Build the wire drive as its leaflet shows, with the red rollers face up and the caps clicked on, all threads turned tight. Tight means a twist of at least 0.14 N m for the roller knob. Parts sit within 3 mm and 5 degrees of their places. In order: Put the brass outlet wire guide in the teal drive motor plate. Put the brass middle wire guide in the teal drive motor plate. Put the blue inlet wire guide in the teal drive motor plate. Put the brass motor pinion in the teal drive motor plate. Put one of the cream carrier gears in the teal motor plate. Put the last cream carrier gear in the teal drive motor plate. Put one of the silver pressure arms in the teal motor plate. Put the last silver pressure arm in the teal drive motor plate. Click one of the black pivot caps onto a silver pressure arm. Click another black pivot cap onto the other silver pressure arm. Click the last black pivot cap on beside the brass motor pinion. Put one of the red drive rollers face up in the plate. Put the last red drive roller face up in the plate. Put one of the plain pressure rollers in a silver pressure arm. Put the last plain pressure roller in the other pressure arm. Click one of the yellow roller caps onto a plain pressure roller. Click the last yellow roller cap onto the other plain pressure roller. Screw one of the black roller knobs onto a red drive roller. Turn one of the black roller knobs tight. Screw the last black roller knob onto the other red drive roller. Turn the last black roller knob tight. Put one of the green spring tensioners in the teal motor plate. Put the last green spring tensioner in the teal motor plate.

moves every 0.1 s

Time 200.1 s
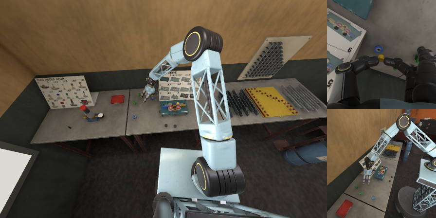C555 R479700429489597521417503445010t500482659i530602674m500515660r470596676e546550360

R557487465498485500500
R558489467499486500500
R558490469499487500500
R556492471499489500500
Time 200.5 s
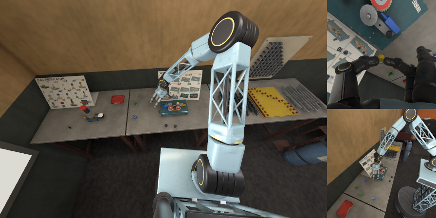C555 R502695415486597519430503429010t500482659i530601674m500515660r470596676e566539352

R551496475499492500500
R541502479499494500500
R528506485
R515510493
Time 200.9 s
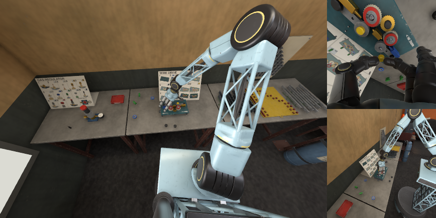C555 R519695406484597517437503422010t500482659i530601674m500515660r470596676e579535346

R505510498499499499500
R500506500
R500502500
hold
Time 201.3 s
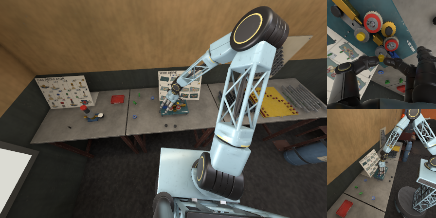C555 R521698406484597516438503422010t500482659i530601674m500515660r470596676e580537348

hold
hold
R500501501
R501502501501500499500
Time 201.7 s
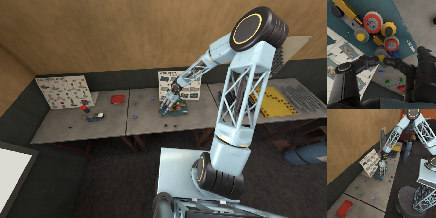C555 R521699406485597516438503422010t500482659i530601674m500515660r470596676e579537348

R502504500501500498500
R501504500
R501505500
R501506500
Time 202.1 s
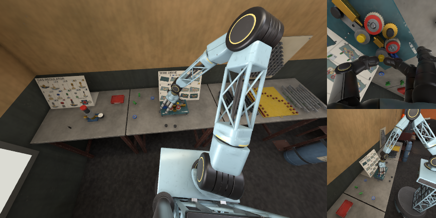C555 R521701406486598517438505422010t500482659i530601674m500515660r470596676e576537348

R500506499
R500506500
R500506500
R500505500
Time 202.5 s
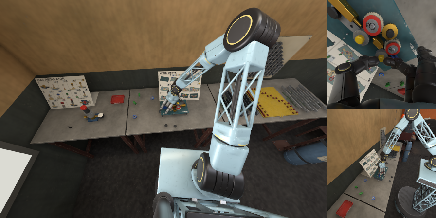C555 R521702406486598517438505422010t500482658i530601674m500515660r470596676e575538350

R500507500
R501509500
R501510500
R500500501500500500500
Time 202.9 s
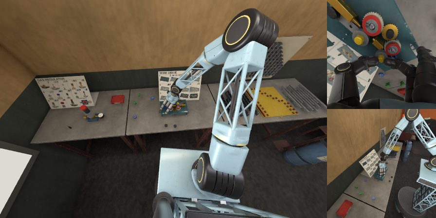C555 R521703406486597517438505422010t500481658i530601674m500515659r470596676e574538350

R500500500
hold
hold
hold
hold
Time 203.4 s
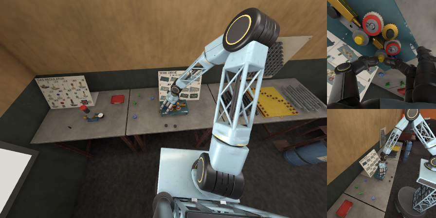C555 R521702406486597517438505422010t500481658i530601674m500515660r470596676e574537350

R501500500
R501499500499501499500
R501498500
R501498500500500500500
hold
